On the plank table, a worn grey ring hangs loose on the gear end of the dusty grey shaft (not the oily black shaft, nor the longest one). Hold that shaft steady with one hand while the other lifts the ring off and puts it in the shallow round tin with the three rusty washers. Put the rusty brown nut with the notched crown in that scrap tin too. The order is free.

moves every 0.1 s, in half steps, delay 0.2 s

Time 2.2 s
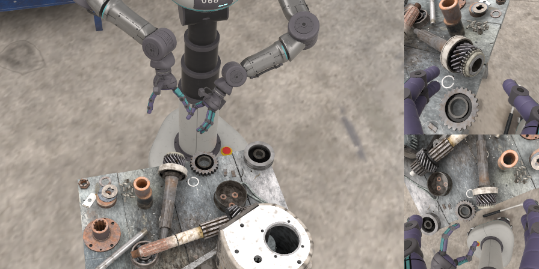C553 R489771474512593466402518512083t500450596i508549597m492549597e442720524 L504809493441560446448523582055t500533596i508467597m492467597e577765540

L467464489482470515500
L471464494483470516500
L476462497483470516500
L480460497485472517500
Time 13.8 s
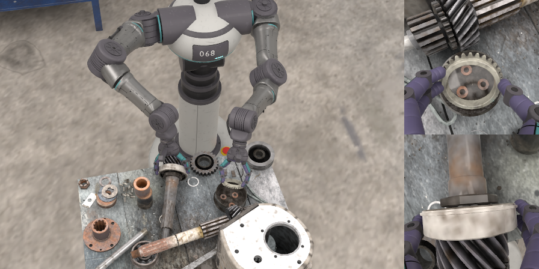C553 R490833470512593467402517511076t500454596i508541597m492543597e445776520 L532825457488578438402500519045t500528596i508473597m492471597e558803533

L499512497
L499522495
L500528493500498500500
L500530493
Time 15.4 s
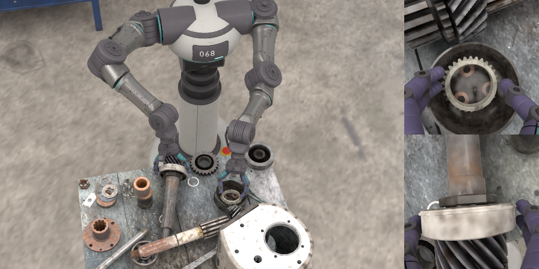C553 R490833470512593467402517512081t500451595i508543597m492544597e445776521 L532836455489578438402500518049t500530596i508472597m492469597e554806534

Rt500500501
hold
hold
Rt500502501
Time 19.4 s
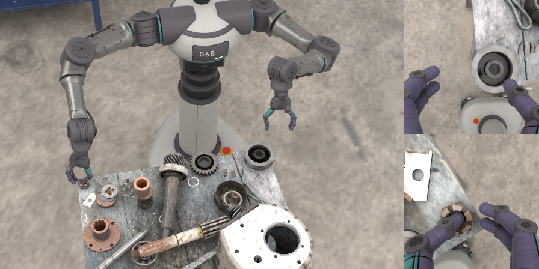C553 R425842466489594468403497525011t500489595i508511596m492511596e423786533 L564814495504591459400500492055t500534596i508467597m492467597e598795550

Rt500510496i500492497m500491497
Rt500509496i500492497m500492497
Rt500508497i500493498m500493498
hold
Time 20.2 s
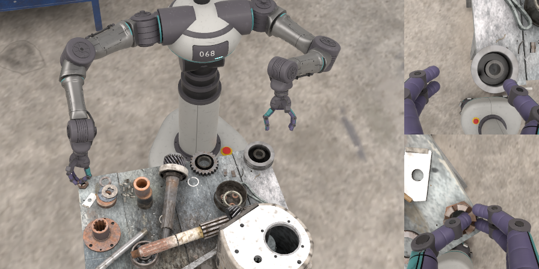C553 R425842466489594468403497525001t500495594i508506595m492507595e423786533 L564814495504591459400500492055t500534596i508467597m492467597e598795550

R500498500
R503488499
R505474499
R511468497500498500500
R518466497500496500500
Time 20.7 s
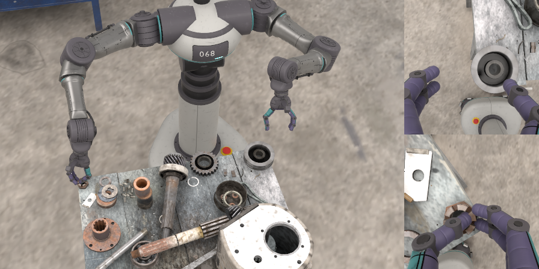C553 R425842466489594468403497525000t500495594i508506596m492507596e423786533 L564814495504591459400500492055t500534596i508467597m492467597e598795550

R534456495499490502500
R552446492496484502500
R570440489496478502500
R580438488496474502500
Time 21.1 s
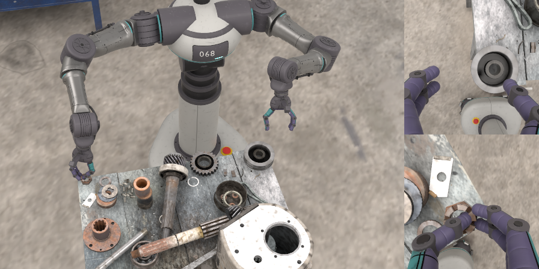C553 R429834465490594467402497522000t500495594i508506596m492507596e424783533 L564814495504591459400500492055t500534596i508467597m492467597e598795550

R586440487495472501500
R590444487495472501500
R594452487495472504500
R597460487495470504500
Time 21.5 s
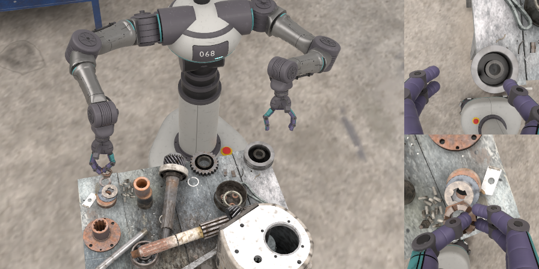C553 R446821462495592462400496503000t500495594i508506596m492507596e429776530 L564814495504591459400500492055t500534596i508467597m492467597e598795550

R599468488493468503500
R602474490493468503500
R604484491493468503500
R604494491495468501500
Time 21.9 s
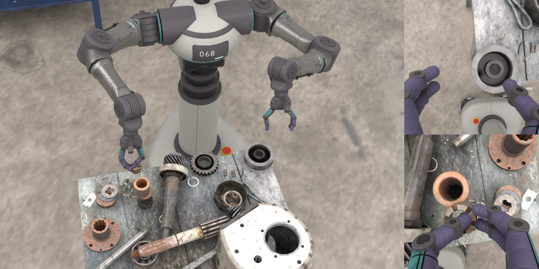C553 R470811459502591458403492478000t500495594i508506596m492507596e442771524 L564814495504591459400500492055t500534596i508467597m492467597e598795550

R604504491496468502500
R604512491495468504500
R602522494493470503500
R601530496493470503500
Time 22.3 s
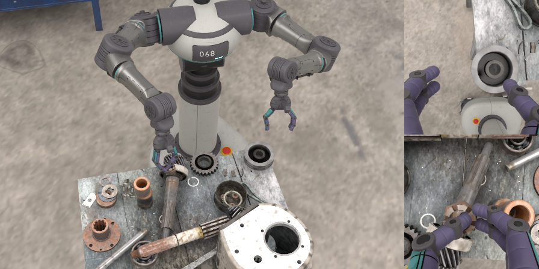C553 R493811457510589456411489456000t500495594i508506596m492507596e456772519 L564814495504591459400500492055t500534596i508467597m492467597e598795550

R596536496493470503500
R592542495495472501500
R581546498496476502500
R566544500496480502500
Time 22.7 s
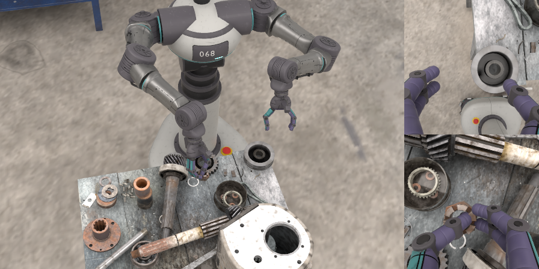C553 R514818455518587455423484438000t500495594i508506596m492507596e471779516 L564814495504591459400500492055t500534596i508467597m492467597e598795550

R549536500497484501500
R533526499497488501500
R518512502
R506502501
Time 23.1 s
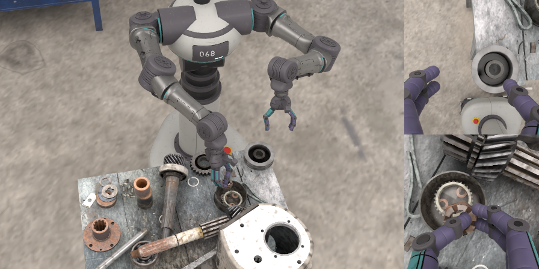C553 R527826455523587456432482429000t500495594i508506596m492507596e480785516 L564814495504591459400500492055t500534596i508467597m492467597e598795550

hold
hold
R499510497
R501524494
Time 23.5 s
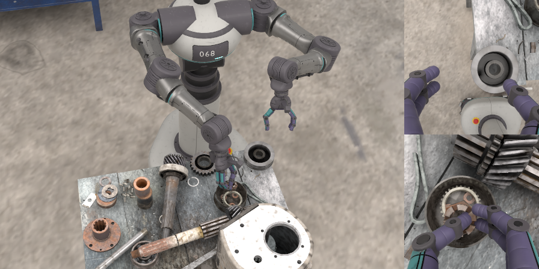C553 R529828455524587456434481427000t500495594i508506596m492507596e482787516 L564814495504591459400500492055t500534596i508467597m492467597e598795550

R503530495
R503532495
R500528496
R501522498
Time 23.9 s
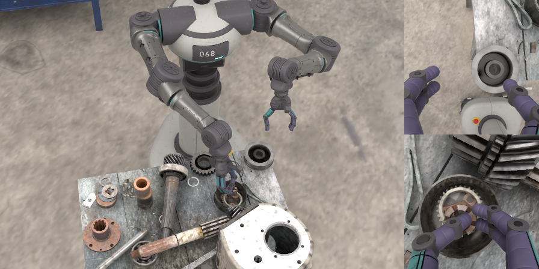C553 R530834454524587456434481427000t500495594i508506596m492507596e485791516 L564814495504591459400500492055t500534596i508467597m492467597e598795550

R500518500
R500516500t500507497i500494498m500493498
Rt500503499i500498499m500498499
Rt500499500i500501500m500501500
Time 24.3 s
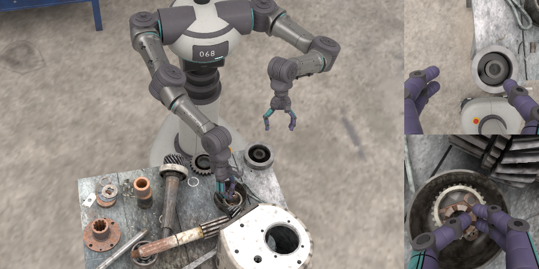C553 R530838454524587456434481427000t500495594i508506596m492507596e486794516 L564814495504591459400500492055t500534596i508467597m492467597e598795550

hold
Ri500501500m500501500
Rt500499500i500501500m500501500
hold
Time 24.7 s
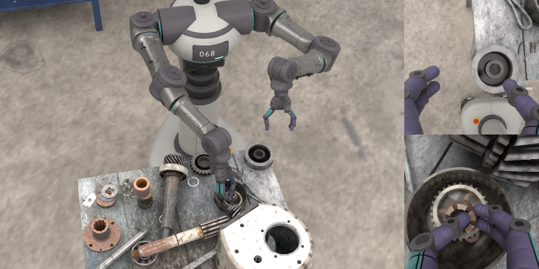C553 R530839454524587456434481427004t500493595i508507596m492508596e486794516 L564814495504591459400500492055t500534596i508467597m492467597e598795550

hold
Rt500499500i500501500
Rt500498500i500502500m500501500
R499490502
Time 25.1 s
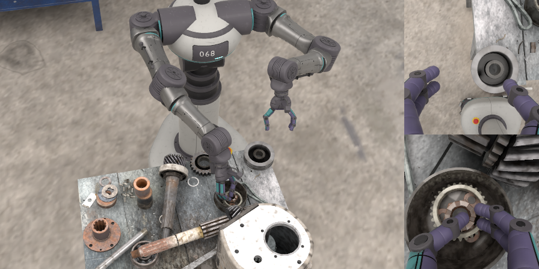C553 R530839454524586456434481427005t500492595i508508596m492509596e486794516 L564814495504591459400500492055t500534596i508467597m492467597e598795550

R498474503m500501500
R496462507503502499500t500498501i500502501m500501501
R494460513504504498500t500498501
R488460523507512497500t500495501i500505501m500505501
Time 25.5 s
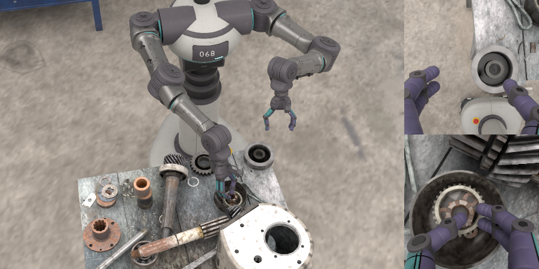C553 R529835454524587456434481427008t500490595i508510596m492510596e485793516 L564814495504591459400500492055t500534596i508467597m492467597e598795550

R479458534510520495500t500492500i500508500m500508500
R475458541513524494500t500489500i500510500m500511500
R475458545514526492500t500488500i500512500m500512500
R477460545512526491500t500489500i500511500m500511500
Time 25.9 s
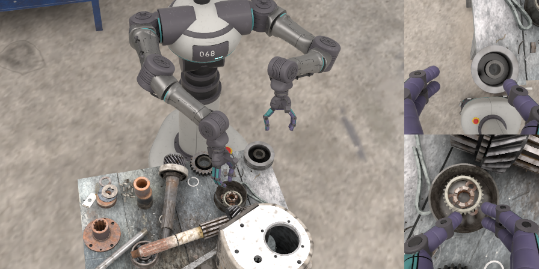C553 R526826460522588459426488434019t500484596i508515597m492515597e478784516 L564814495504591459400500492055t500534596i508467597m492467597e598795550

R480466540511522493500
R484472530510518495500
R488478523508514495500
R493486515504508498500
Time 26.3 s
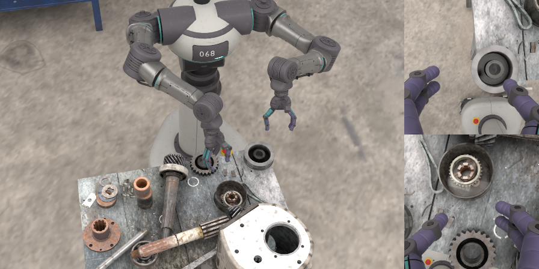C553 R521818469520591463415497447042t500473596i508526597m492526597e469774517 L564814495504591459400500492055t500534596i508467597m492467597e598795550

hold
R499498502
hold
hold
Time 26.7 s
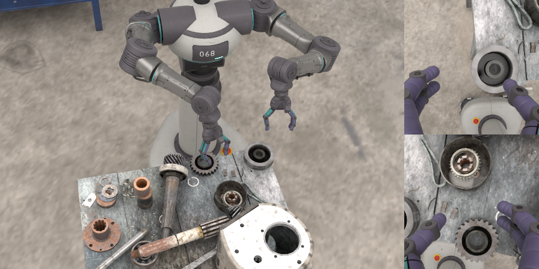C553 R520816471520591464412500452044t500472596i508527597m492527597e467771518 L564814495504591459400500492055t500534596i508467597m492467597e598795550

hold
hold
hold
hold
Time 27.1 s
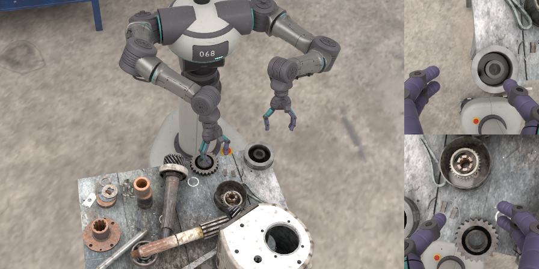C553 R520816471520591464412500452044t500472596i508527597m492527597e466771518 L564814495504591459400500492055t500534596i508467597m492467597e598795550

hold
hold
hold
hold
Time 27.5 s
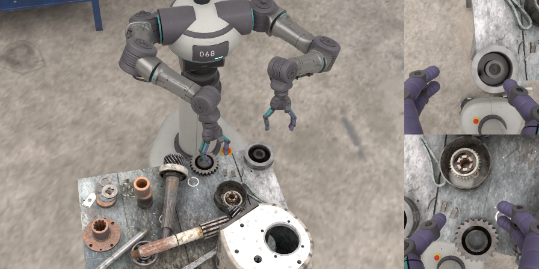C553 R520816471520591464412500452044t500472596i508527597m492527597e467771518 L564814495504591459400500492055t500534596i508467597m492467597e598795550

done
